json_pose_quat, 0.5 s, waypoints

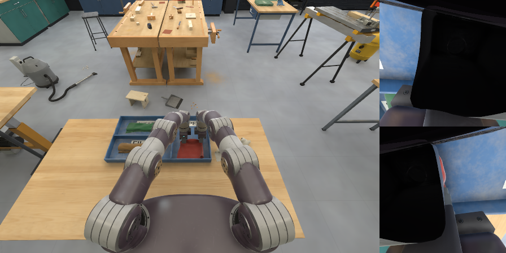R 565 -77 833, -10 -2 -100, 100 1 -10, 4. L 560 39 834, -10 2 -99, -99 0 10, 5. Base. Head 0 52. Camera 18 0 1690, 61 0 -79, 0 -100 0
{"right": {"position": [0.565, -0.077, 0.833], "rotation": [0.028, -0.703, -0.710, 0.041], "gripper": 0.004}, "left": {"position": [0.560, 0.039, 0.834], "rotation": [0.030, 0.707, -0.706, -0.042], "gripper": 0.005}, "base": [0.000, 0.000, 0.000], "head": [0.000, 0.909]}

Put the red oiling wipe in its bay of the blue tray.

{"right": {"position": [0.567, -0.077, 0.834], "rotation": [0.024, -0.702, -0.710, 0.038], "gripper": 0.027}, "left": {"position": [0.562, 0.040, 0.835], "rotation": [0.027, 0.707, -0.705, -0.041], "gripper": 0.026}, "base": [0.001, 0.000, 0.000]}
